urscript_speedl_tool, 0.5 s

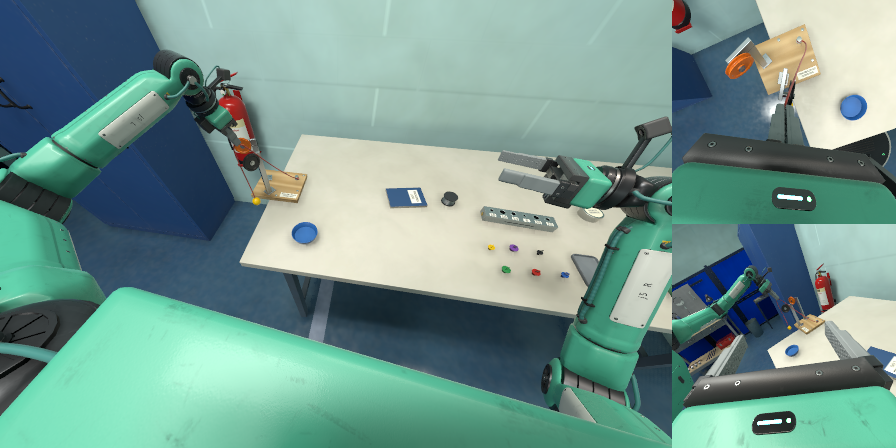R 318 259 342, -86 7 51, 51 26 82, 110. L -303 372 613, 16 94 30, 76 8 -64, 1. Camera 659, 0 78 62, 100 0 0

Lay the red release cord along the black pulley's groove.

speedl(in_tool([0.000, 0.000, 0.000, 0.00, 0.00, 0.00]), a=5) # right
rq_move(0) # right
speedl(in_tool([-0.038, 0.003, 0.020, 0.00, 0.04, 0.00]), a=5) # left
rq_move(255) # left
